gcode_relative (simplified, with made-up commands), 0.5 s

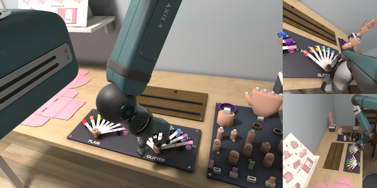R 287 -130 842, -10 7 -99, 83 -55 -12, 18, tips 17 24 107, 17 70 107, 7 44 74. Base. Camera -45 -256 1273, 76 33 -56, 34 -93 -9

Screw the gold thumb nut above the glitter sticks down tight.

G91 G1 X2.9 Y-2.3 Z3.5 A-2.7 B0.0 C4.5 S10.3
M100 (thumb) -0.1 7.6 -1.9
M100 (index) 1.5 -5.9 -2.1
M100 (middle) 0.0 0.0 -2.3
